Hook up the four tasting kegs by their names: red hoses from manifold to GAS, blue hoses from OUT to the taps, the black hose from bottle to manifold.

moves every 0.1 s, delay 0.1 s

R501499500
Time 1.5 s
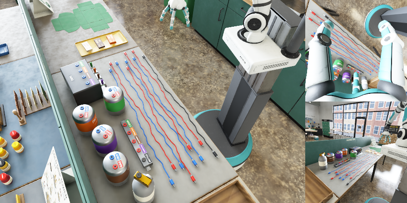C551 R538706579500600500526500403158t500410647i585472647m553573647r447573647l415472647e614588540

R501501500
R501505500e500506500
R501511500e501512500
R501516500e501518500
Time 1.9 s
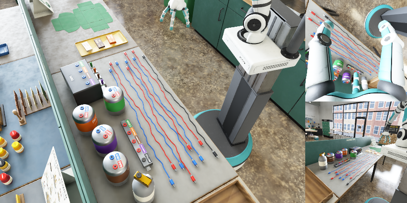C551 R538708579500600500525500403158t500410647i585472647m553573647r447573647l415472647e613589540

R501521500e500520500
R501525500e498522501
R501524500e498522501
R501523500e499521501
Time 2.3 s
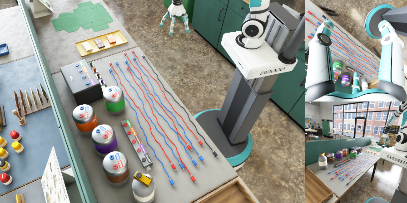C551 R538718579500600500525500403158t500410647i585472647m553573647r447573647l415472647e613598540

R501519500e500520500
R501518500e501520500
R501519500e500520500
R501519500e500520500
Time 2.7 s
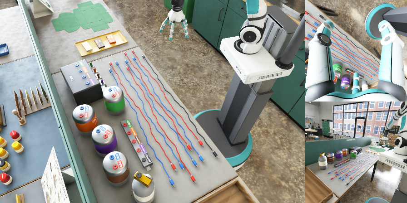C551 R538728579500600500525500403158t500410647i585472647m553573647r447573647l415472647e613607540

R501519500e500520500
R501519500e500520500
R501519500e500520500
R501519500e500520500
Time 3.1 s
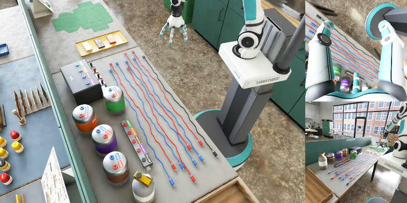C551 R538738579500600500525500403158t500410647i585472647m553573647r447573647l415472647e613618540

R501519500e500520500
R501519500e500520500
R500518500e500520500
R500519500e500520500
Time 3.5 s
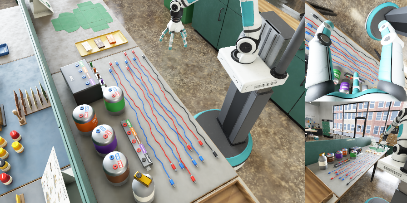C551 R538745579500600500525500403158t500410647i585472647m553573647r447573647l415472647e613625540

R501518500e501520500
R501514500e503519498
R501507501e503513499
hold
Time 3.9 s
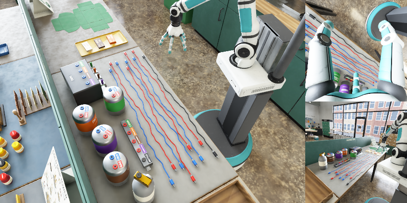C551 R538753579500600500525500403158t500410647i585472647m553573647r447573647l415472647e613634540

R501500500
hold
hold
hold
B501499502
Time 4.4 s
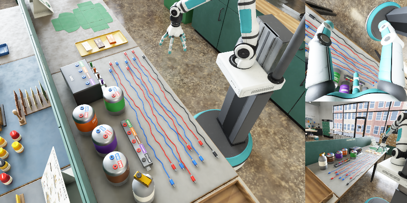C551 R538753579500600500525500403158t500410647i585472647m553573647r447573647l415472647e614635540

B506497513
B513493531
B520490547
B525488555
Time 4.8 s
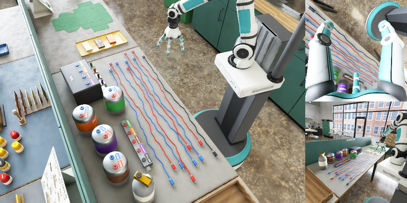C551 R532752573500600500532500405158t500410647i585472647m553573647r447573647l415472647e610635539

B525487556
B521489549
B515493535
B507497517
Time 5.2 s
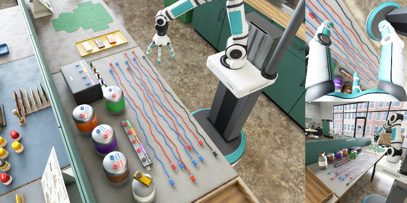C551 R514753555500600500546500411158t500410647i585472647m553573647r447573647l415472647e598635534

hold
hold
hold
hold
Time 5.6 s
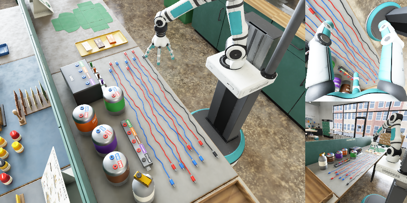C551 R514753553500600500548500412158t500410647i585472647m553573647r447573647l415472647e596635533

hold
hold
hold
R501491497500504501500t500501500i499500500m499499500r501499500l501500500
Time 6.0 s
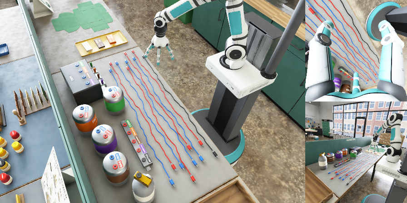C551 R513753553500600500548500412158t500410647i585472647m553573647r447573647l415472647e596635533

R502484491500509502500t500504500i496501500m497496500r503496500l504501500
R504484479500515503500t500508500i493503500m496494500r504494500l507502500
R504487467500520503500t500510500i491503500m494492500r506492500l509503500
R504493457499524502500t500510500i490504500m494492500r506492500l510504500
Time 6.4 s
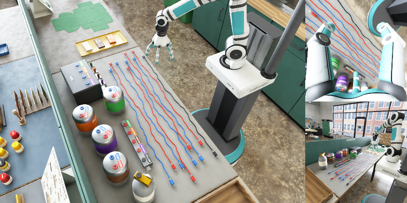C551 R514747546497600501531502405152t500416647i580474647m549568647r451568647l420474647e601633530

R505499452498526500500t500508500i490503500m494491500r506491500l510504500
R504503451498527499500t500506500i490503500m494491500r506491500l510503500
R504506450498527499500t500505500i490503500m494491500r506491500l510503500
R504509450498527499500t500506500i490503500m494491500r507491500l510503500
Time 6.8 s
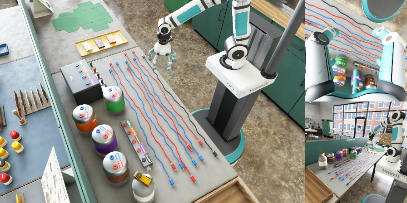C551 R516747525497600501492500400128t500426647i568478647m542557647r458557647l432478647e605632526

R504509451499527498500t500507500i490503500m493491500r507491500l510503500
R504510452499527498500t500508500i490503500m493491500r507491500l510503500
R504511452499527498500t500508500i489504500m493491500r507491500l511504500
R504512453499527499500t500508500i489504500m493491500r507491500l511504500
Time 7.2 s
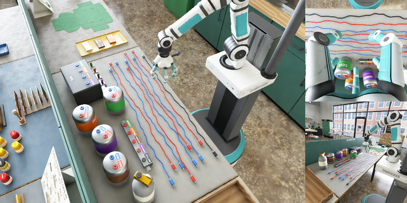C551 R518752500500600501448501415102t500436647i555482647m533546647r467546647l445482647e600633521

R504513454500527499500t500508500i489504500m493491500r507491500l511504500
R504513455500527499500t500509500i495501500m497496500r503496500l505501500
R504513455500527499500t500509500i495501500m497496500r503496500l505502500
R504513456500527499500t500510500i496501500l504501500
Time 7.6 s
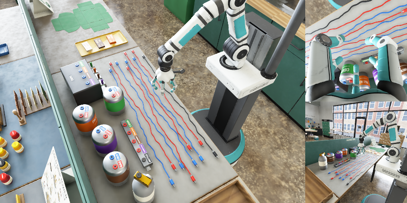C551 R519758482501600502421502439085t500445647i546485647m528539647r472539647l454485647e595635515

R505513457500527500500t500503499i494502499m496495499r504495499l506502499
R505514458500528500500t500515496i477508493m486481493r513481493l523507493
R504514459500528500500t500502500i499500500m500499500r500500499l501500500
R503514459500527501500t500505499i496501499m498497499r502497499l504501499
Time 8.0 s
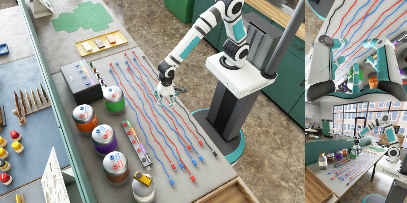C551 R521764462503600502403503477060t500456645i534489644m520529644r479529644l466489644e589640506

R504514460500527501500t500497502i511496503m507509503r493509503l489497503
R504515461500527501500i507498501m504506501l493498501
R503515462500527501500
R503516462500527501500
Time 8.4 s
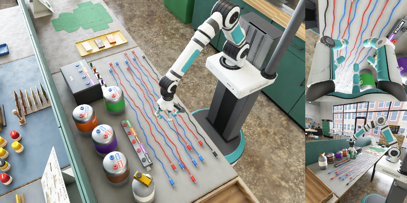C551 R522772441503600503403502523072t500455647i542486646m526535646r474535646l458487646e583647492

R504516463499527501500
R504516464499527502500
R504517465499527502500r500501500
R504518466499527501500
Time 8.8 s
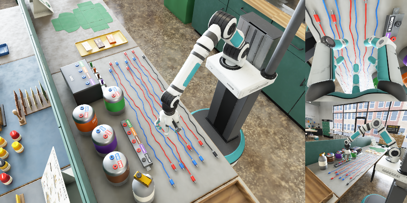C551 R524779426502600502417500556073t500455647i543486646m526536646r474536647l457486646e580653485

R503519467499527501500
R503520468499527501500
R503521470499527501500
R503523473499527501500
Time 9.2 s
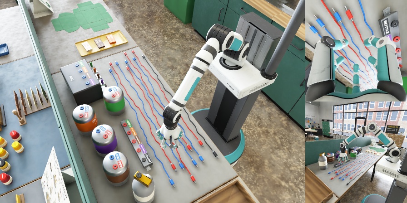C551 R525788411501600501447499585074t500455647i543486646m526536646r474536647l457486646e578663474

R503524477499525501500
R502523483499520501500
R501520489499514501500
R501514495499507500500
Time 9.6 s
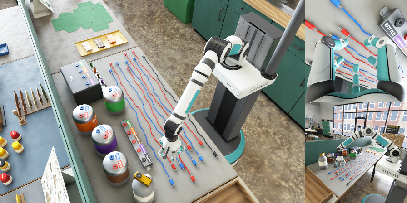C551 R526799401500600501479499598074t500455647i543486646m526536646r474536647l457486646e576673466

R501509499
R500504501
hold
hold
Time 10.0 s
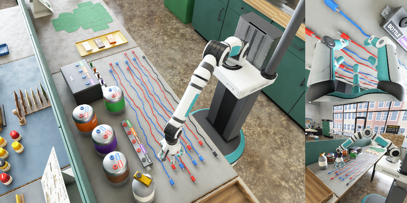C551 R526803400500600500483500598074t500455647i543486646m526536646r474536647l457486646e575677464

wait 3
R501498502
R501497502
hold
R500499502
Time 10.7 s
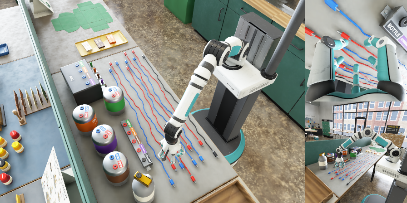C551 R526802401500600500482500598074t500455647i543486646m526536646r474536647l457486646e575677465

hold
R500501501t500502500i499500500m499499500r501498500l501500500
R500510496t500506500i495502500m497496500r503496500l505501500
R499520492t500509500i492503500m495493500r505493500l508503500
R499526491500500501500t500511500i490503500m494491500r506491500l510503500
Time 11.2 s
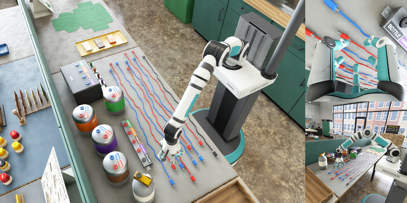C551 R526805400500600500482500598071t500457647i542486646m525535646r475535647l458486646e574678464

R499527493t500511500i489504500m493491500r507490500l511504500
R499523496t500511500i489504500m493490500r507490500l511504500
R500517499t500511500i489504500m493490500r507490500l511504500
R501510501t500512500i489503500m493490500r507490500l511504500
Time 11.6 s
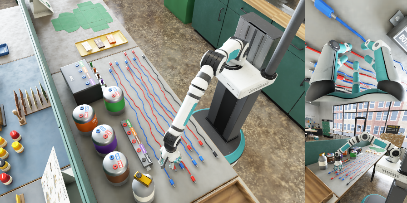C551 R525816396500600501482499598045t500470647i530490647m518525647r482525647l470490647e572688460

R501506501t500512500i488503500m493490500r507490500l512504500
Rt500512500i488504500m493490500r507490500l512504500
R500503502t500506500i490503500m497495500r504495500l499499500
Rt500505499i494502499m496495499r504495499
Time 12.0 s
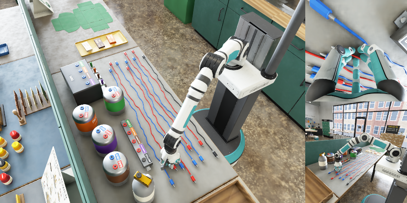C551 R525819396500600500482500598019t500484647i517494647m511515648r489514647l480494648e572691459

Rt500507497i494502497m495493496r506493496l509502496
Rt500514492i485505490m488484489r512485489l522506490
Rt500520487i477508482m483477481r518478481l531510482
Rt500522485i477507481m481475478r519476478l530509479
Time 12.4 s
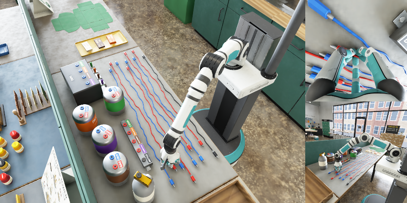C551 R525819396500600500483500598012t500487647i509497645m510512647r491511647l483495647e572691459

Rt500520487i481505485m482478480l526508481
Rm482479480
Ri481506485l526508481
Rt500520487
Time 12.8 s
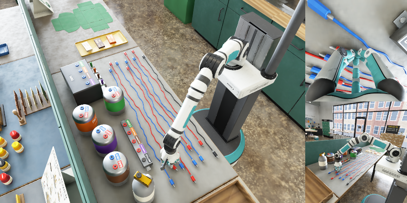C551 R525819396499600500482500598008t500489646i505499642m509509646r492510646l487497645e572691459

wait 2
Rt500519487
Ri482505485r517477480l525507482
Rr517478480
hold
R501501502
R501496502
R501490502
R500479503t500517489i485504488m484482483r515480483l522506485
R498470505499498501500t500511494i492502495m489488491r510487490l514504492
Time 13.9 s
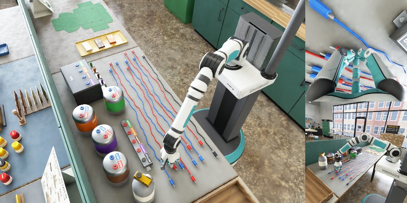C551 R525818396500600500482500598008t500489646i505499642m509509646r492510646l488497645e572690459

R496466508495493504500t500508496i495501497m491491493r508489493l511503494
R494466511491487507500
R490464517490484511500
R486464523490483513500i496502498m491492493r509490493l511502494
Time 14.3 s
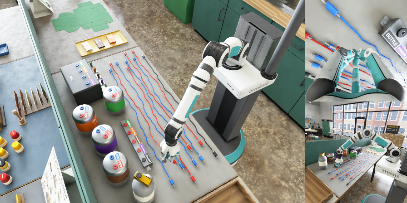C551 R523804399494600492472505596009t500489646i505498642m509509646r491510646l487497646e575676465

R483466527490482515500i497501498m491492494r508490493
R479471531491483517500m492493494r508491493l510502494
R476476534493485519500t500508496r508491494l510502495
R474480537495486520500i498501499
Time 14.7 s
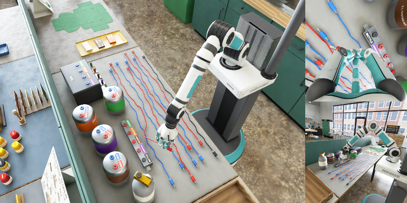C551 R515790409476593474446509583009t500489646i505498642m509509646r491510646l487497646e578658479

R472484538497486521500t500507496l509502495
R470487538498487523500m492494495r507492494
R468491539500489523500
R466493541503491524500i499501499
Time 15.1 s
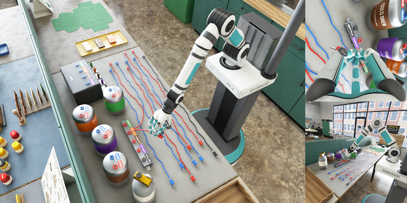C551 R502782425454580461429493570009t500489647i505498642m510508646r492510647l487497646e578651489

R466496539505492525500i498501499
R467499537506493525500t500509495i496501498m491492494r509490493l512502494
R466502534507494524500t500501500i506498504m498502500r501500500l499498501
R466504531508494524500t500506497i500500501m493496496r506494496l507501497
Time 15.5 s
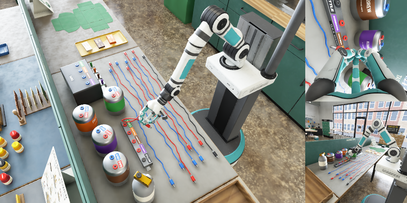C551 R486780441433562458428462558009t500489647i506498642m510508646r491510647l486497646e572653495

R465506527509495524500t500511494i493502496m489490492r510488491l514503492
R465509524510497524500t500512493i492503495m488489491r512487490l516503491
R466513518509497524500
R468515511509497522500t500510494i495502497m490490492r509489492l512502493
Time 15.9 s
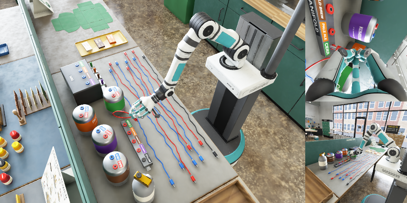C551 R470783453418541460443431546009t500489647i505498643m510509647r491510647l486497646e559664497

R473515505507498517500
R480513501504499512500t500509495i497501498m491491493r508491493l511502494
R487509498t500510494i495502497m490490492r509489492l513502493
R492505498500500502500t500509495i496502498m490491493r509490493l512502494
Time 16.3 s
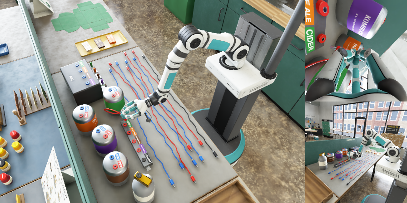C551 R458789456411522460463414536009t500489647i505498643m510509647r491510647l486497646e548680496

Rt500506497i500501500m493494496r506493496l508501497
Rt500505497i501500500m494495496r506495496l506500497
Rt500503499i503499502m496498498r504497498l503499499
Rt500505498i501500501m495497497r505496497l505500498
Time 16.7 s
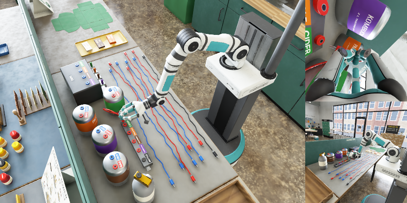C551 R455791455411521460464414535009t500488647i505498643m510509647r491510647l486497646e547683495

hold
Rt500505497m494497497
hold
hold
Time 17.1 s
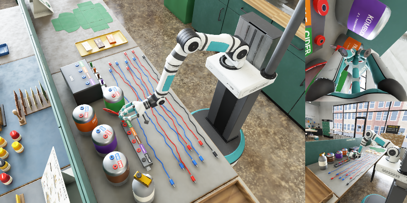C551 R455791455411521460464414535010t500488648i505498643m510509647r491510647l485497647e547683495

hold
R501505501
R503510501
R503510501
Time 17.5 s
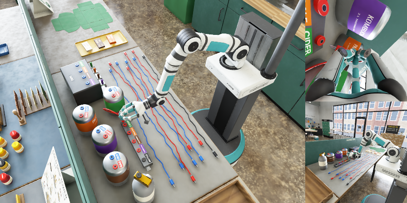C551 R455792455411521460464414535010t500488647i505498643m510509647r491510647l485497646e547684495

R501506500
R500505500
R501504501
R501503501
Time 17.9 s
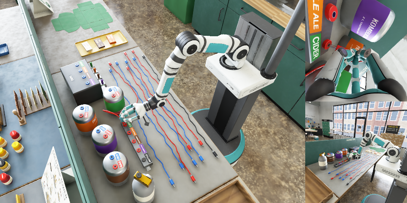C551 R456796455411521460464414535010t500488647i505498643m510509647r491510647l485497646e546687494

R501503501
R504503502
R507504503
R508504503
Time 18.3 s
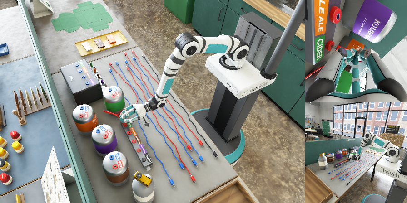C551 R456797455411520460464414536010t500488647i505498643m510509647r491510647l486497646e545689494

R508505503t500506497i500500501m494496496r506494496l506500497
Ri499500500m493495496r507493495l507500497
Rt500506497i498500499m492494495l508500496
Rt500507496m492493495r507492494l509500496
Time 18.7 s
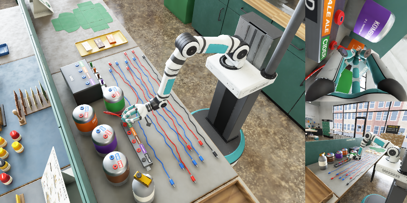C551 R459798456411520460465414536010t500489647i505499643m510509647r491510647l486498646e545689494

Ri497500499
R502502502501500499500i498500499r507492495l508500496
R502506501503499496500m492494495r507493495
R502511500505499492500
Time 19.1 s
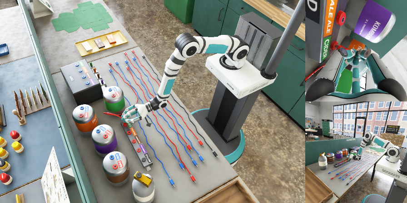C551 R459798456411521460464413535009t500489647i505499643m510509647r491510647l486498646e545689494

R502515500506500491500t500506497m493494495
R502519501507500490500m492493495
R503521501507499489500
R502520501506499490500
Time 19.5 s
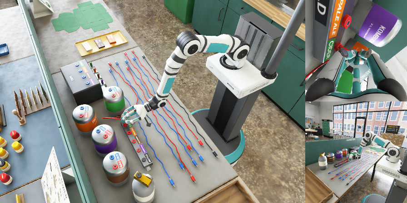C551 R458801455414532461456415528010t500492645i506502643m511511648r492513648l486502645e546687494

R502521501505500491500t500502499l507494499
R503522502504500492500i499496501
R505523503t500499500m491491494r504487495l506491501
R506522504m491491494r503487495l505490501
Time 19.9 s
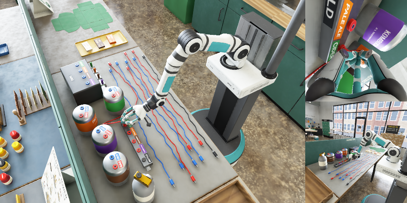C551 R459803454417541463449417523011t500496644i506504642m512513649r494517648l487508643e547684494

R504514504502500495500t500498501i500494502m491492494r503488495l504489501
R501507504t500497502m492492495r502488496l503488502
R500506504t500499501
R501507503i501495502m492493495
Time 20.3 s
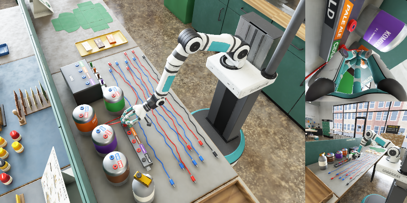C551 R459803455418543463447418522013t500493645i506503642m512513649r494517649l487507643e548683494

R501508503m493494496l503490501
Rt500501499i502496502m493495496r502490496l502490501
Rr501491497
R501508503t500500499i503496503m494496497r502492497l501493502
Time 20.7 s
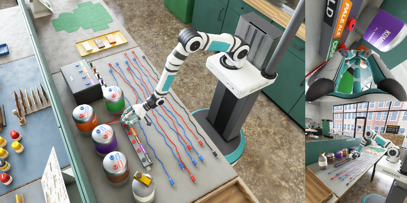C551 R459802455418544463447418522012t500491646i506501643m512512649r494516649l487506644e548682494

R501503503t500491502i511493504m499503499r497499499l494491503
R501498503t500476502i526489505m508516499r487512499l481487504
R502497502t500467501i535487503m514524498r481520498l471484502
R503497502t500471500i529490501m517525499r481521498l472485501
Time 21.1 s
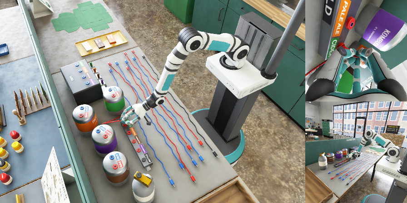C551 R459801455418545463446419522018t500485646i514496646m511513647r491516648l483501646e549681495

R507493504t500479498m511516499r489514498l483490499
R514490507499500499500t500493499m505507500r495507500l493495500
R523487510497503494500r499502500
R529483511494506488500
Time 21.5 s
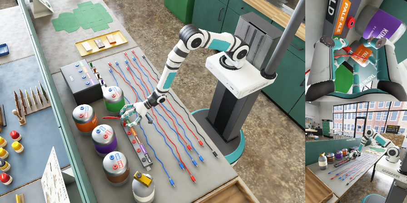C551 R462799456419546463445420522074t500454646i541487647m526536646r474536646l457487646e550677496

R537479509492508483500
R544475505490510479500t500501500
R548473497489511478500
R551473488489511478500
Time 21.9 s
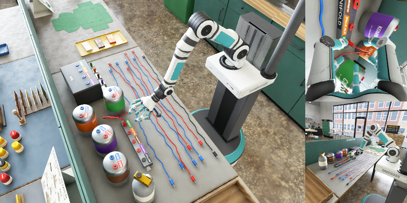C551 R478791460428560466431438538075t500455646i542486647m527537647r474536646l457486647e562660499

R551474477489511478500
R550476469490510478500
R547481462492510479500
R545485457493510479500
